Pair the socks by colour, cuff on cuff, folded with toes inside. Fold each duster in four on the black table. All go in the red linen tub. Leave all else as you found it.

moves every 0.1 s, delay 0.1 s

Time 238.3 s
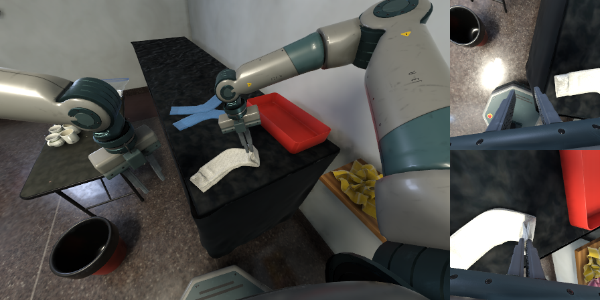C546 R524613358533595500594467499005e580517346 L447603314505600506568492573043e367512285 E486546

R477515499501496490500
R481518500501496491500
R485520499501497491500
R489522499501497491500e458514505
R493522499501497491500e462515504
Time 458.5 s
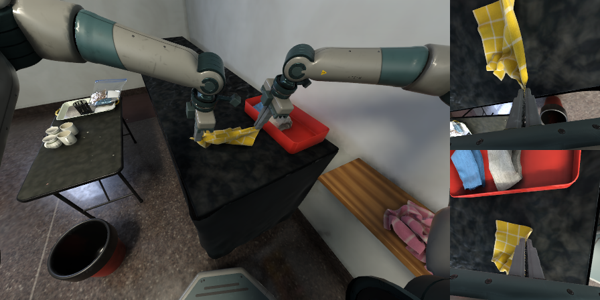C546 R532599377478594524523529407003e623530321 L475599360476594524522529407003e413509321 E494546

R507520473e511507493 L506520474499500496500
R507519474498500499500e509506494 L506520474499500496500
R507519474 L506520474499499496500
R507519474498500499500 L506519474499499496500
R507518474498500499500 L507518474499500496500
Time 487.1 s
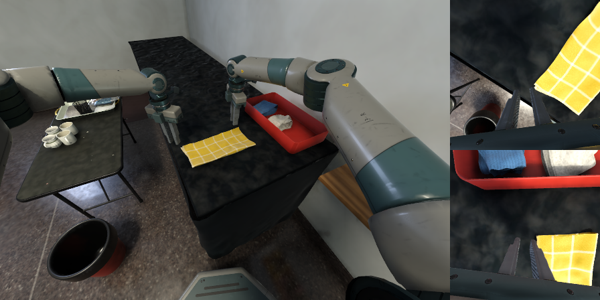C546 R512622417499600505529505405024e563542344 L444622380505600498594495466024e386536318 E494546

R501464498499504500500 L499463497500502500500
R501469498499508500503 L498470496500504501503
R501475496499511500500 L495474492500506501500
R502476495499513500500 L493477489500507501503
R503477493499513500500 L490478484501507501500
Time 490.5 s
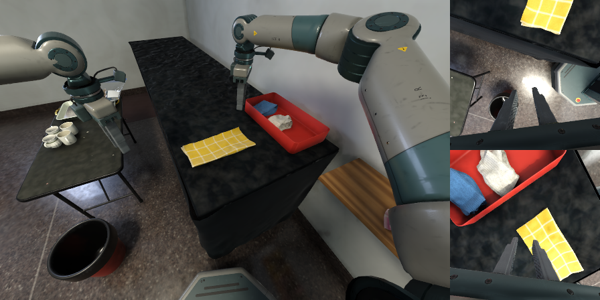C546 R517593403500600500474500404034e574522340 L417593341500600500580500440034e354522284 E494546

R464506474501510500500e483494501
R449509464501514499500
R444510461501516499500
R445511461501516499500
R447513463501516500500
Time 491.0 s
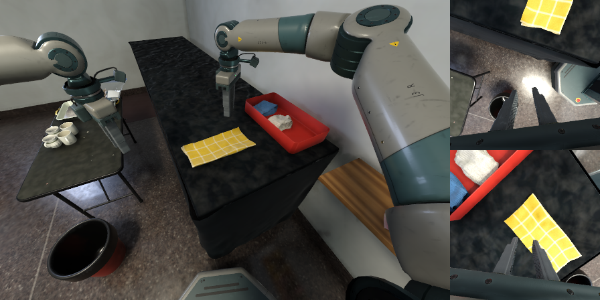C546 R502596394502600501460502408034e569520340 L417593341500600500580500440034e354522284 E494546

R451514465501516500500
R453514467501516500500
R456514469501517499500
R459515471502517499500
R462516473502516499500
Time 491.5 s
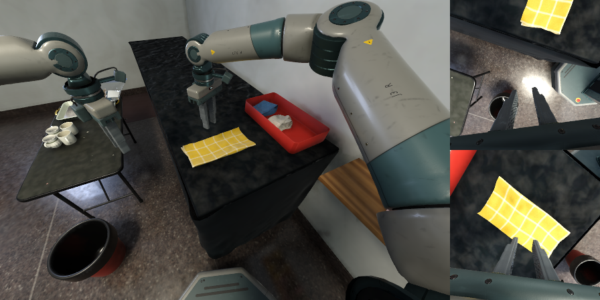C546 R485601382503600502443504418034e556519340 L417593341500600500580500440034e354522284 E494546

R465517475502516500500e467501497
R469517477501516500500
R472517480501516500500
R476517482501516500500
R479518485502516499500
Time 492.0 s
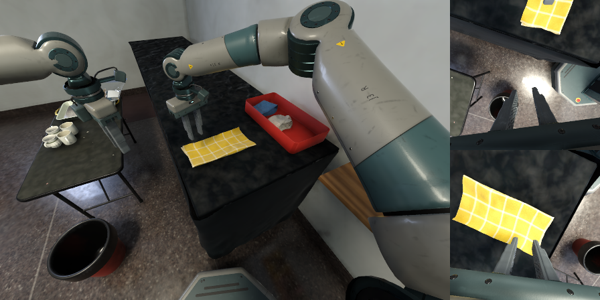C546 R470608372505600503425506434034e544519339 L417593341500600500580500440034e354522285 E494546

R484518487502516499500
R487518490502515499500
R490519492501511500500
R493520494
R494521495500503500500
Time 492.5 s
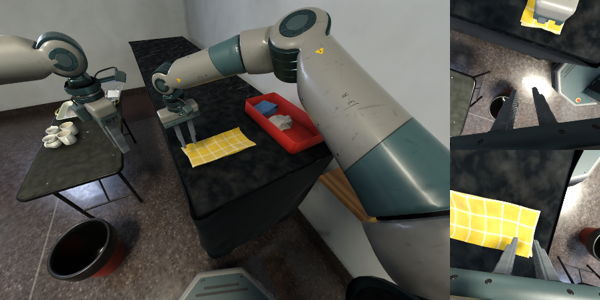C546 R464615369507600504414508449034e536521338 L418593341500600500580500440034e354522285 E494546

R495523495
R496524496
R498523497
R500517498
hold
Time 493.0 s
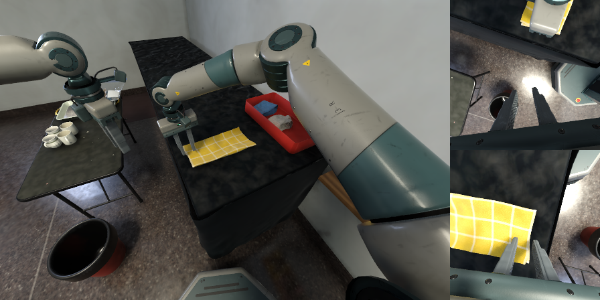C546 R462625367507600504413508452034e533527339 L418593341500600500580500440034e354522285 E494546

hold
hold
hold
R501504498
R502509498
R503512498
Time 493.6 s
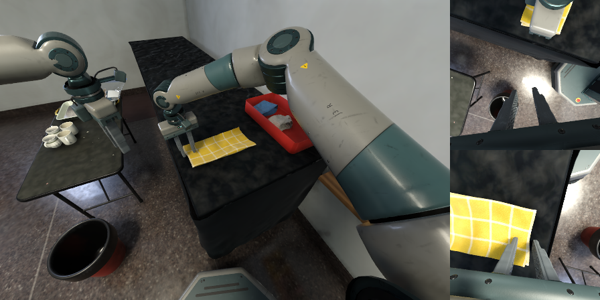C546 R462626367507600504413508452034e532528339 L418593341500600500580500440034e354522285 E494546

R503510498
R502506499
hold
hold
R501502499500500500495
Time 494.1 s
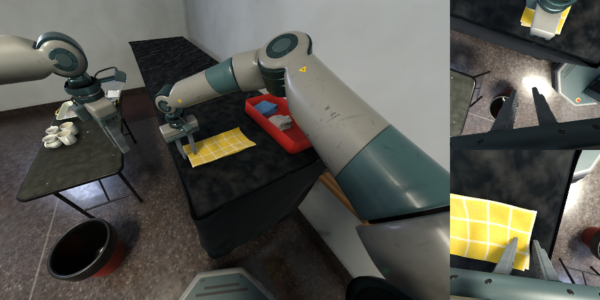C546 R462630367507600504413508452033e532530340 L417593342500600500580500440034e354522285 E494546

hold
R502502500
hold
R503502500500500500495
R503502501
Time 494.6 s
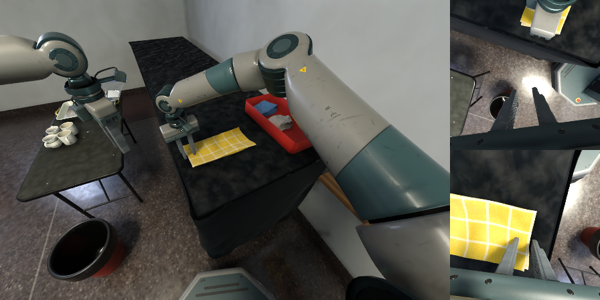C546 R462630367506600504413507452029e533530340 L418593342500600500580500440034e354522285 E494546

R504502501501500499493
R505502502501500499500
R505502502501500499493
R506502502
R507502503500500500493
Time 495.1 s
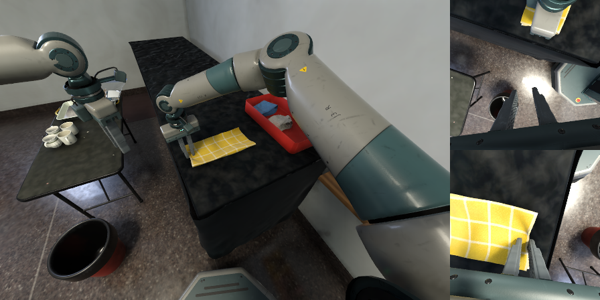C546 R462630367507600504413508452016e533530340 L418593342500600500580500440034e354522285 E494546

R507502503
R507502503500500500496
R507502502
R507503502500500500495
R506503502500500500495
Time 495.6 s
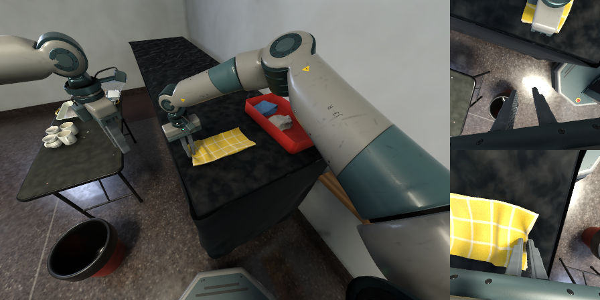C546 R464629368506600504413508451008e534530340 L418593342500600500580500440034e354522285 E494546

hold
hold
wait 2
R505493501
R506482502500501500500
R508473503499501501500
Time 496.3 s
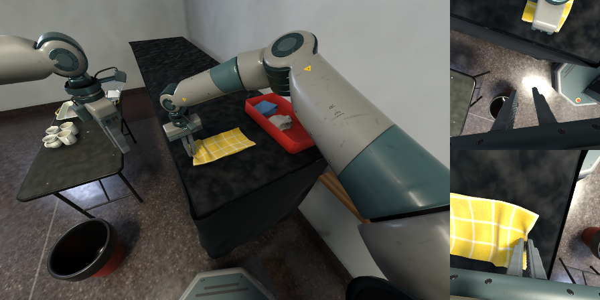C546 R464629368506600504413507451008e535530341 L418593342500600500580500440034e354522285 E494546

R509470503
R512468504499501502500
R515470505
R518472507499501502500
R521473509
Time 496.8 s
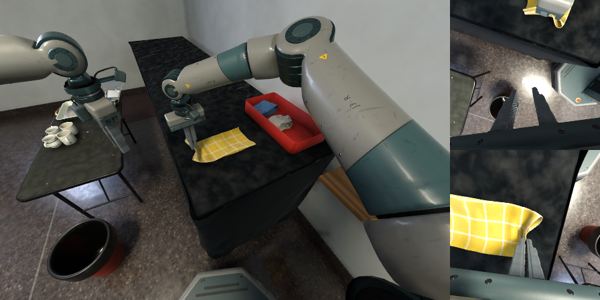C546 R467620370505600503412506452003e541524340 L418593341500600500580500440034e354522285 E494546

R523475511498500502500
R526477512
R528479513499500502500
R530481514499501502500e525491499
R532484514e526493499
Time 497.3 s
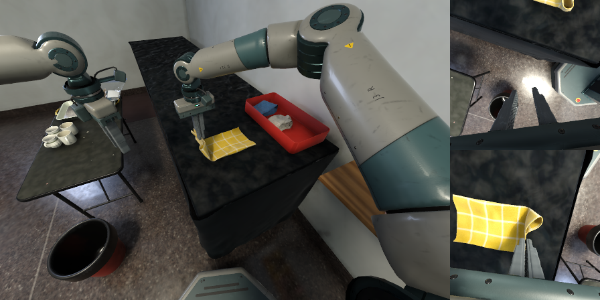C546 R476610374502600501412503452003e550520340 L417593341500600500580500440034e354522285 E494546

R533486515499501502500
R534489516
R535492517499501502500
R535495516
R535498516499501502500
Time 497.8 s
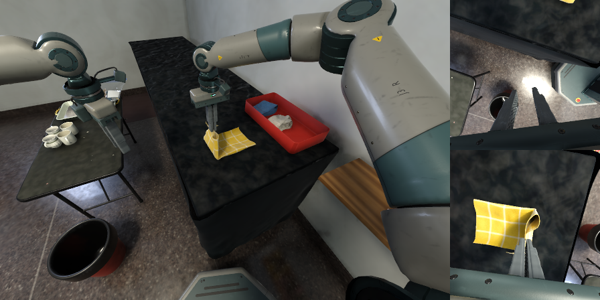C546 R489605380500600500411500453003e562517340 L417593341500600500580500440034e354522285 E494546

R534501516
R534503516499500502500
R534506516
R533509515499501502500
R531512514
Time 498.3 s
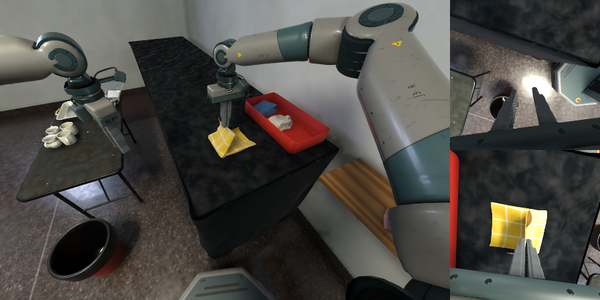C546 R502605387497600499411497454003e572520340 L417593341500600500580500440034e354522284 E494546

R529515514499501502500
R526517512
R525520511499501502500
R522521510
R520523509500501502500
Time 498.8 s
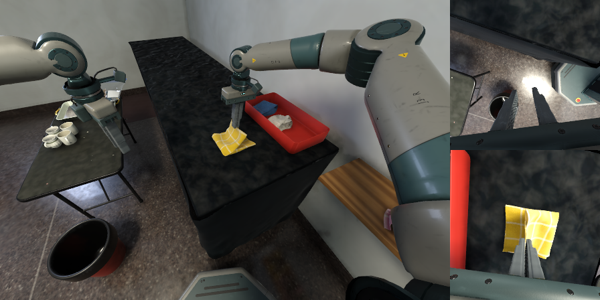C546 R512611392495600497411494455003e579525340 L417593341500600500580500440034e354522284 E494546

R516525507500500502500
R513526505499500502500
R510527504499500502500
R507527502499501502500
R505520501
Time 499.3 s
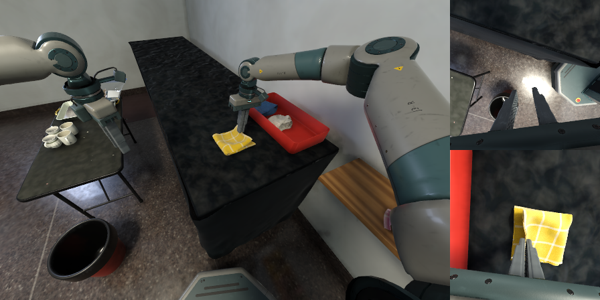C546 R518621395492600496411491456003e583533341 L417593341500600500580500440034e354522284 E494546

Re498508502
hold
hold
hold
R500499499
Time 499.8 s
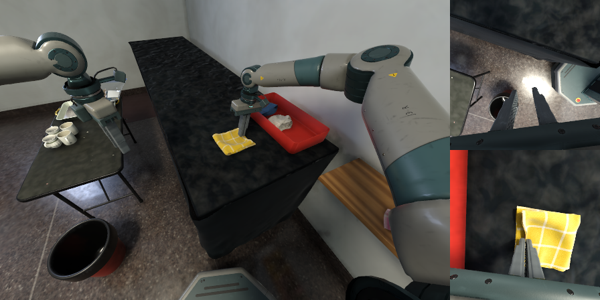C546 R519626396491600496411490456003e584535341 L417593341500600500580500440034e354522284 E494546

R500499499500500500506
R501499500501500499500
R503500500502500497508
R505500501503500495500
R506500501503500495508
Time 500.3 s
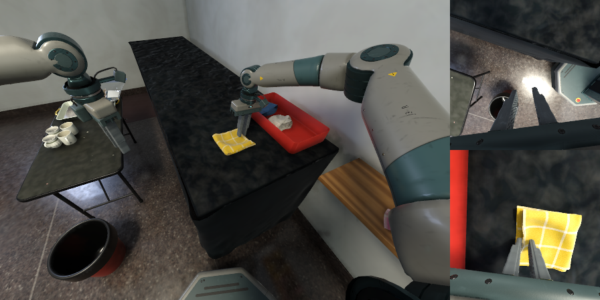C546 R520626396492600496410491456016e584535341 L417593341500600500580500440034e354522284 E494546

R507500502503500494500
R508500503502500495500
R509500503502500496500
R510500504
R512500505
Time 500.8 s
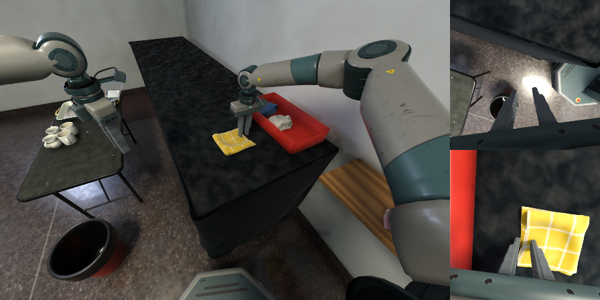C546 R522627397499600500410499456024e582533341 L417593341500600500580500440034e354522284 E494546

R514500506
R515500506
R515500506
R513500505
R510498504
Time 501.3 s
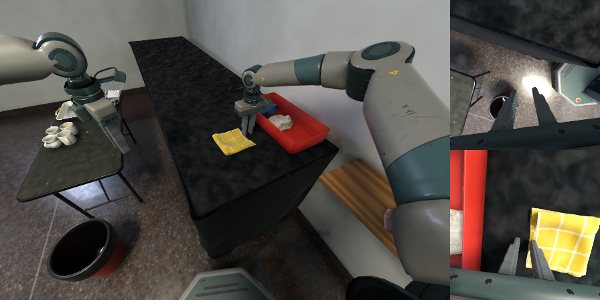C546 R527627400500600500410500456024e584534341 L417593341500600500580500440034e354522284 E494546

R506491502
R503480500
R501467499
R501457499
R501456499e497478496
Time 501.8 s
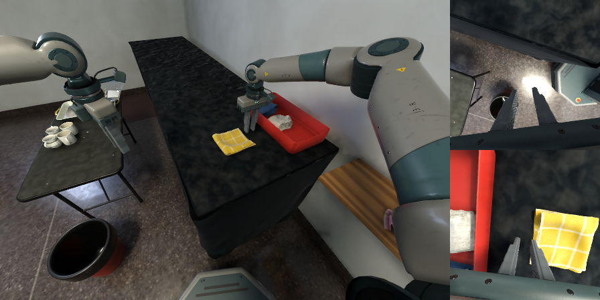C546 R529621401500600500410500456024e585532340 L417593341500600500580500440034e354522284 E494546

R500462499500500500503
R498475498500500499500
R496487496501500497504
R490494493501500496500
R484498489502500496503
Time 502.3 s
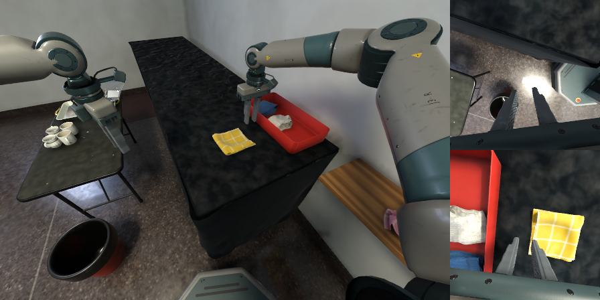C546 R528610400502600501410502456029e585524338 L417593341500600500580500440034e354522284 E494546

R477499485502500496500
R471499482502500496503
R465499478502500496500
R460499475502500496500
R455500472502500496500
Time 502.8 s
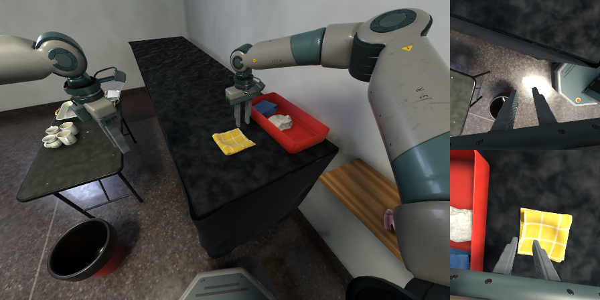C546 R518610394507600503410508456035e578521339 L417593341500600500580500440034e354522284 E494546

R450500469502500496505
R446500467502500496500e453491501
R446500467502500496500
R460500475
R477500484
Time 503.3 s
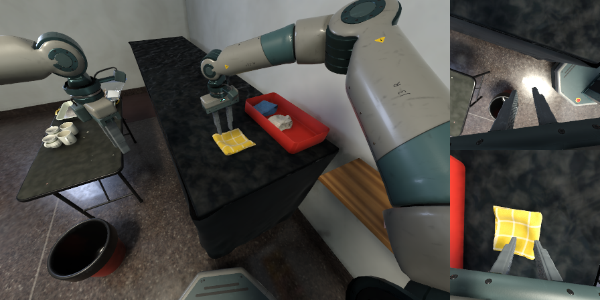C546 R498610383513599506411514457040e563518339 L417593341500600500580500440034e354522284 E494546

hold
hold
hold
hold
R503510499500498501500
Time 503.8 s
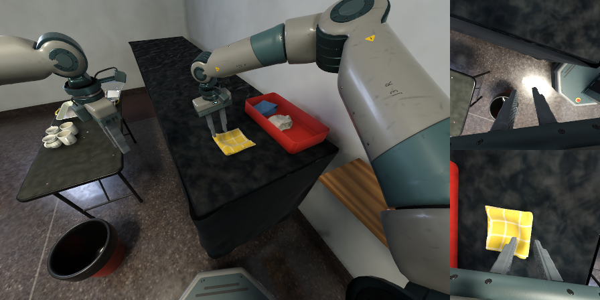C546 R494610381514599506411515457040e558517339 L417593341500600500580500440034e354522285 E494546

R506520498500497501503
R508528498500497501500
R507529498500497501500
R505528498
R503527499
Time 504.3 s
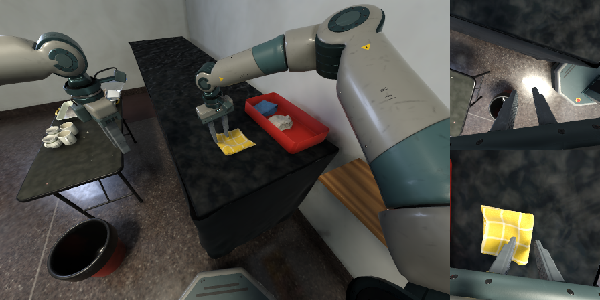C546 R496617380513599507412514454043e559520341 L417593341500600500580500440034e354522284 E494546

R501526499
R501524499
R501520499
R501514499
R501509499
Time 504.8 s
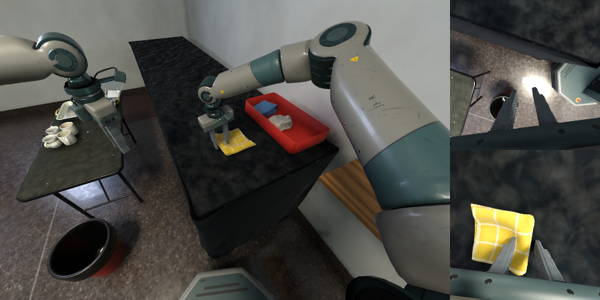C546 R496627380512599507413514453043e559526342 L417593341500600500580500440034e354522284 E494546

R501504499500499500494
R501502500
R502502500500500499492
hold
R503501501501500499495
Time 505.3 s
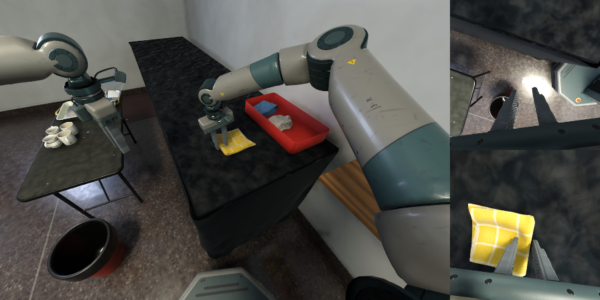C546 R496629380512599506413514453032e559528343 L417593342500600500580500440034e354522285 E494546

R504501502
R505501502501500499493
R506501502
R505501502501500499494
R506501502
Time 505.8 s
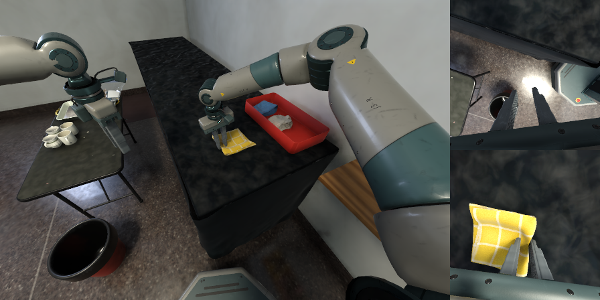C546 R497630381513599507413515453021e559528343 L417593342500600500580500440034e354522285 E494546

R506500502501500498494
R506500502
R506500502501500499495
R505500501501500499500
R505501501
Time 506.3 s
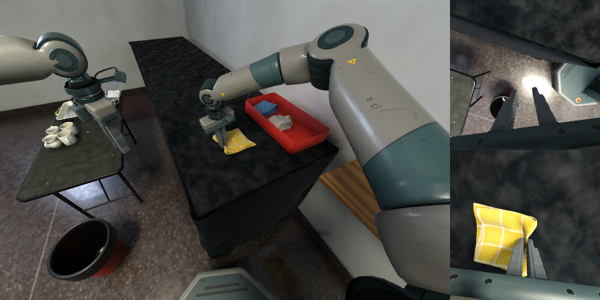C546 R499629382514599508413517453008e559528343 L417593342500600500580500440034e354522285 E494546

R504501500
R504501500500500499500
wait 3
R502499499
R503490500501500499500
R504478501501500498500e497486496
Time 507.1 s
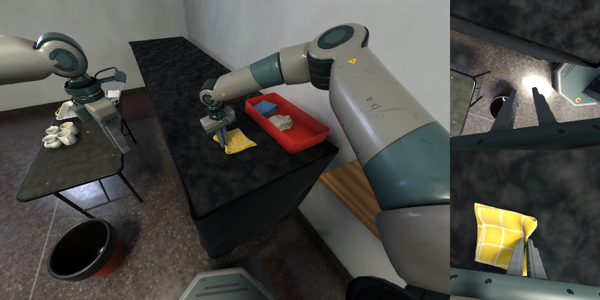C546 R499629382515598509414518453007e559527343 L417593342500600500580500440034e354522285 E494546

R507468502502500497500
R508462503
R510459504502500497495
R512459505501500497500
R514458506501500497500
